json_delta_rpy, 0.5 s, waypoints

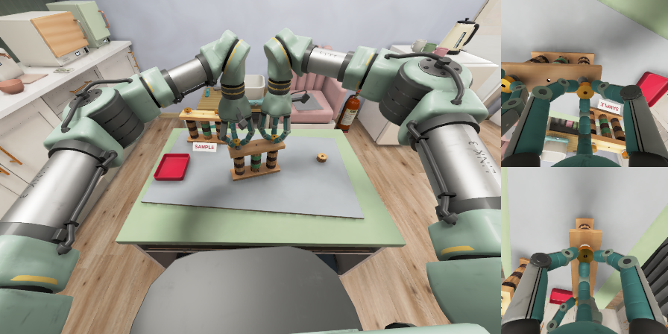R 587 -107 171, 0 0 -100, -96 27 0, 20, tips 0 -19 147, 13 16 146, -13 7 146. L 566 13 172, 0 0 -100, -69 72 0, 23, tips 0 20 146, 16 -9 146, -17 -9 146. Base. Camera 107 -4 533, 69 -4 -73, -6 -100 0

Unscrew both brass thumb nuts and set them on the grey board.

{"right": {"position": {"x": 0.8, "y": -1.9, "z": 0.2}, "rotation": {"roll": -0.3, "pitch": 0.1, "yaw": 70.7}, "grip": 0.03, "thumb": {"thumb_x": 0.0, "thumb_y": 11.0, "thumb_z": -5.0}, "index": {"index_x": -4.1, "index_y": -18.1, "index_z": -5.8}, "middle": {"middle_x": 6.3, "middle_y": -0.2, "middle_z": -1.6}}, "left": {"position": {"x": 0.1, "y": -0.7, "z": -0.4}, "grip": 0.05, "thumb": {"thumb_x": 0.0, "thumb_y": -5.9, "thumb_z": -2.6}, "index": {"index_x": -3.7, "index_y": 3.3, "index_z": -1.9}, "middle": {"middle_x": 3.9, "middle_y": 3.9, "middle_z": -2.0}}}
